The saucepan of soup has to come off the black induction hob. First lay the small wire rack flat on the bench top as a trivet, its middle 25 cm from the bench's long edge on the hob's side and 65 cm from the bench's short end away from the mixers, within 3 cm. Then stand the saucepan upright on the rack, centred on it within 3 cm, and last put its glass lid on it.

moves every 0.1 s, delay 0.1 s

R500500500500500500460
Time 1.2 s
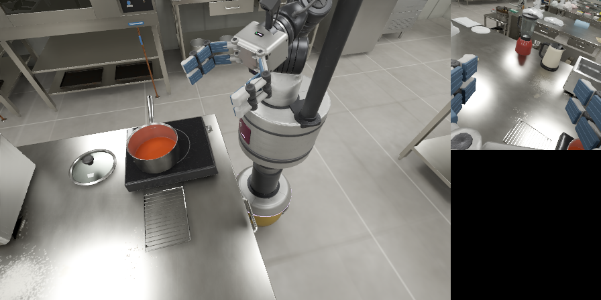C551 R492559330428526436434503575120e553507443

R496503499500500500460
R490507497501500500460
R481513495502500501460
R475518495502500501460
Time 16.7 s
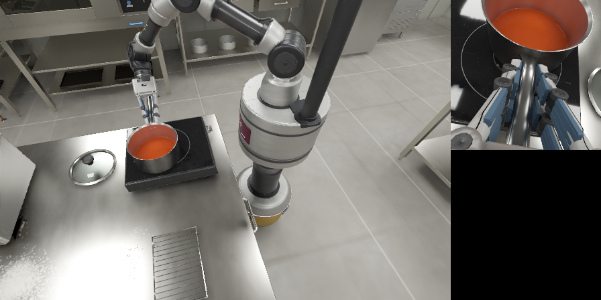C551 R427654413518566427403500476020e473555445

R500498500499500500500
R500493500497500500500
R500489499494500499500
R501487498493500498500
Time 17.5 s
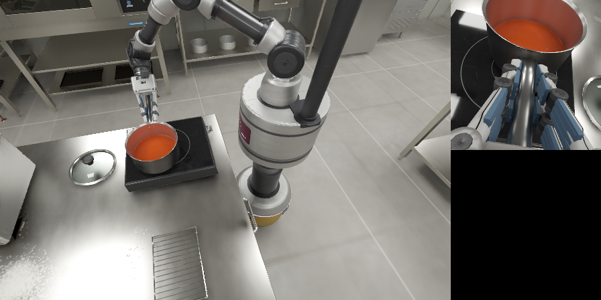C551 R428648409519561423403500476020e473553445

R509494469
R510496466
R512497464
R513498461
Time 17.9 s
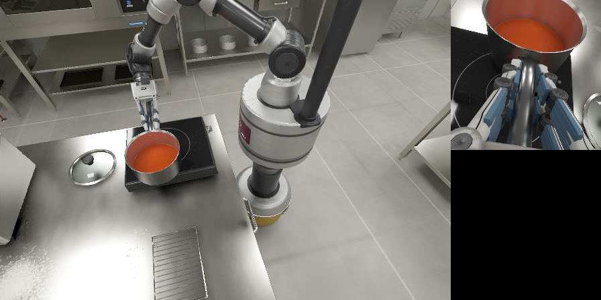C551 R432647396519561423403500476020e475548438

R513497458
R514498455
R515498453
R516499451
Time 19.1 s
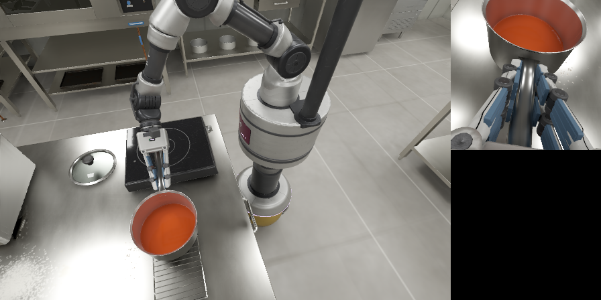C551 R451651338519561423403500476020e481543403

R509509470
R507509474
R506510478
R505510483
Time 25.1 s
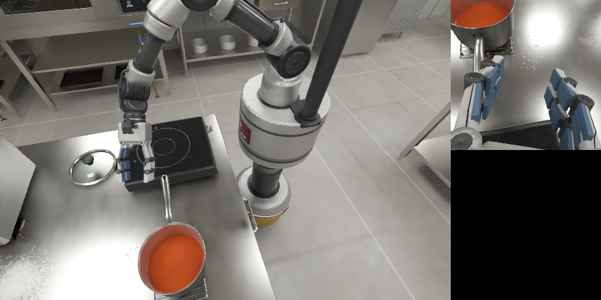C551 R429646345498569428401508510065e483540405

R457501538506516498500
R457501538506516499500
R456500538506516500500
R457500538506517500500
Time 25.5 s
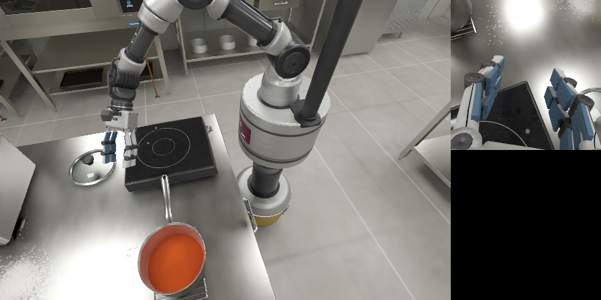C551 R412646360485575436406509533065e480541412

R457501538505517500500
R456502538505516501500
R457504536505515502500
R459506533505515502500
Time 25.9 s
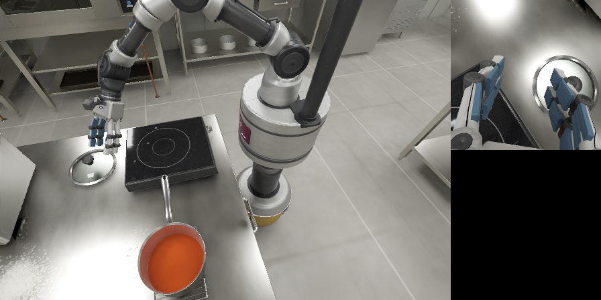C551 R393646375471579446416506554065e477544417

R463510528504514502500
R467513523503512502500
R473517515503509501500
R480518508503506500500
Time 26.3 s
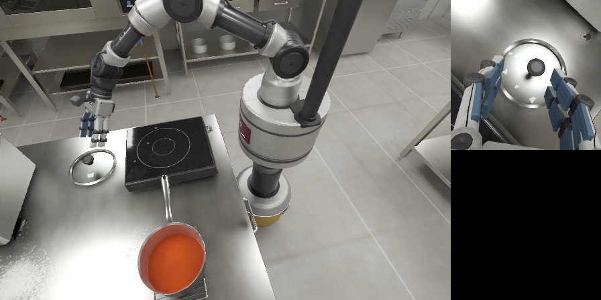C551 R379651387461581457427501568065e472551419

R488518501502504500500
R493514498501502500500
hold
R500502499
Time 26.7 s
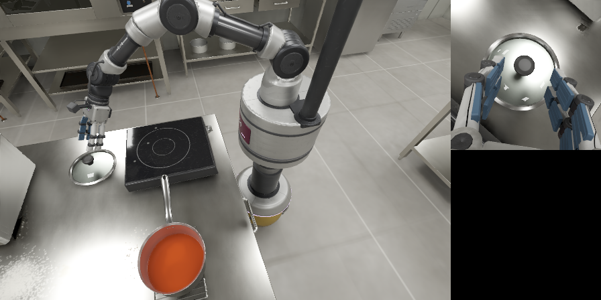C551 R374657387459582461430500572065e468559419

hold
hold
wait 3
R499501500
hold
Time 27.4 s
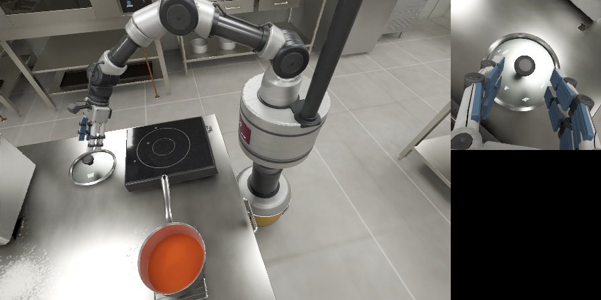C551 R374657387459582461430500572065e468559419

hold
hold
R498507497
R496515494
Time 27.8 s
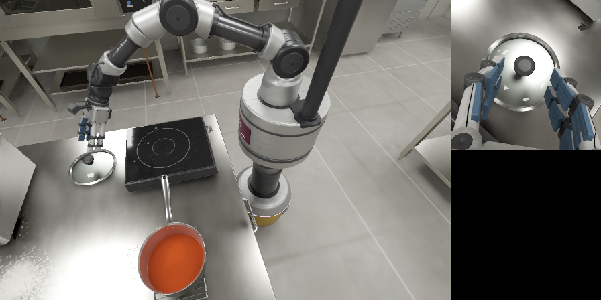C551 R374658387459582461430500572065e468560419

R493523491
R491524491
R492523491
R493520492
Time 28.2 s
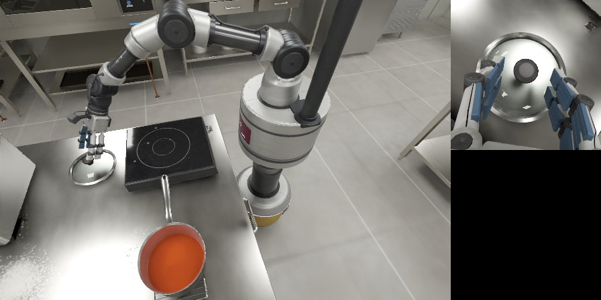C551 R371666384460583461430500572065e465567417

R494516493
R495512495
R497506497
hold
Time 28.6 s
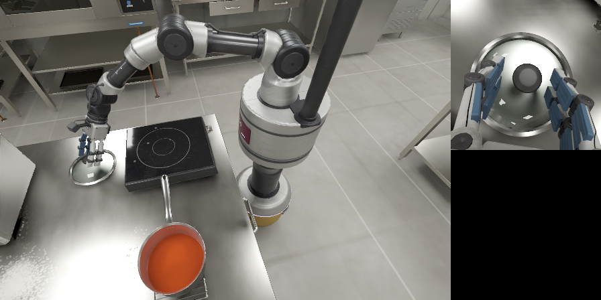C551 R369673381460583461430500572065e464576415

hold
hold
hold
R500500501500500500460
R500500500500500500460
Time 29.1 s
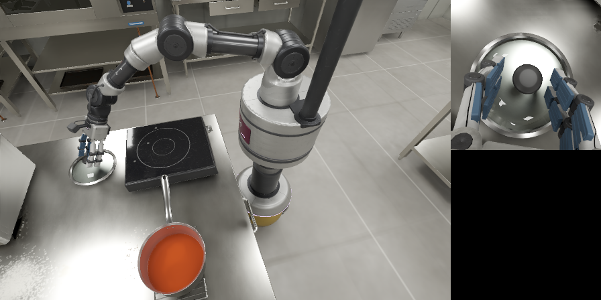C551 R368673381459582461430500572065e463576415

R500500500500500500460
R500500500500500500460
R500500500500500500460
R500500500500500500460
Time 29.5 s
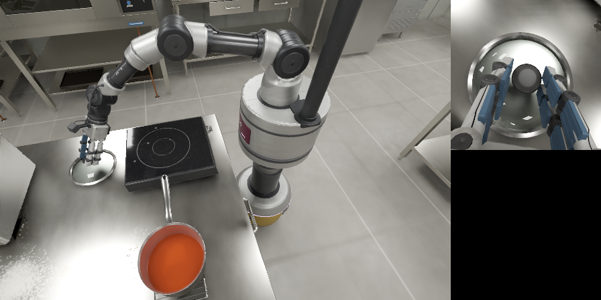C551 R368673381459582461430500572040e463576415

R500500500500500500490
R500500500500500500490
R500496500500500500490
R500488499
R502476497500499500500
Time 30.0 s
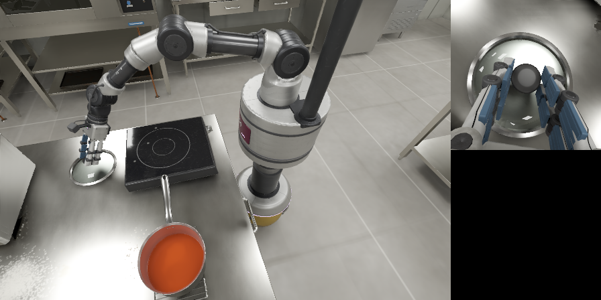C551 R369673381460583461430500572039e464576415

R506467494500497500500
R513464488500495500500
R520462480500493500500
R529465472500491500500
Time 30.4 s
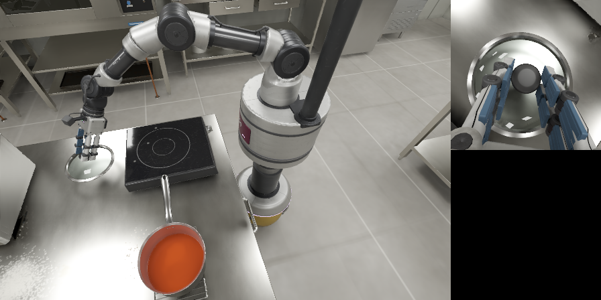C551 R371661379461583459428500569039e466566414

R534469467500490500500
R537474464500489500500
R539477462500488500500
R540482461500487499500
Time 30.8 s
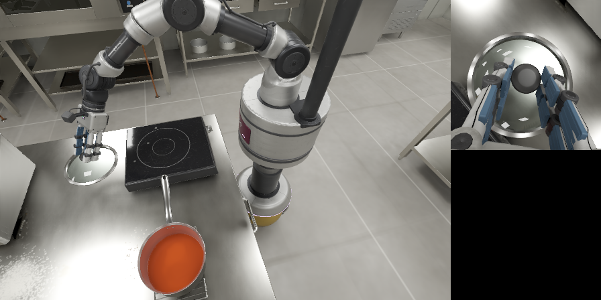C551 R384648366466582455419499559039e474551410

R541484460500487499500
R541488460499487499500
R541490460499487500500
R542492460500486500500
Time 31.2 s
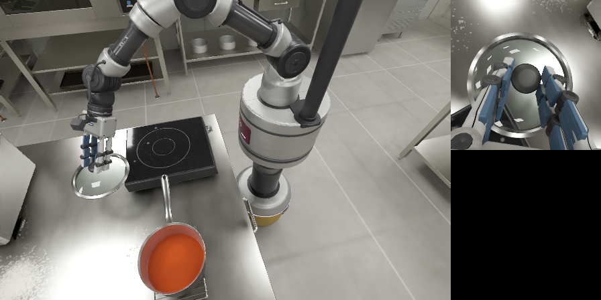C551 R401642350475583450410500544039e481542404

R542493460500486500500
R542494460500486500500
R542495460499487499500
R541493460499487499500
